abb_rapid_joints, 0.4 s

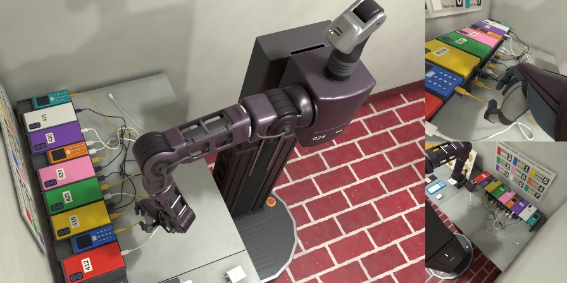R joints 2 91 -75 109 58 -67 -134, 56 -511 126, 1 -43 -90, -100 -1 0, 12, tips 14 22 90, 14 57 91, 5 37 62, -8 34 56, -18 33 50. Torso joints 839. Base. Camera 569 -668 1450, -44 30 -84, 39 91 12
MoveAbsJ [1.6,91.3,-75.0,108.6,58.2,-66.6,-134.0], vmax, fine, tool0;
g_MoveTo 12.4;
Set_thumb [14.3,21.8,90.2];
Set_index [14.3,56.7,91.5];
Set_middle [5.5,36.9,62.4];
Set_ring [-8.4,33.8,55.8];
Set_little [-18.0,32.6,50.2];
Set_torso [839.2];
Set_base [0.0,0.0,0.0];

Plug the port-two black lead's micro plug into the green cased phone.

MoveAbsJ [1.5,91.6,-75.2,109.8,57.5,-66.8,-132.6], vmax, fine, tool0;
g_MoveTo 12.5;
Set_thumb [14.3,21.7,90.3];
Set_index [14.2,56.5,91.5];
Set_middle [5.5,36.4,61.6];
Set_ring [-8.4,33.3,55.5];
Set_little [-17.8,32.5,50.3];
Set_base [-16.2,20.9,-0.8];
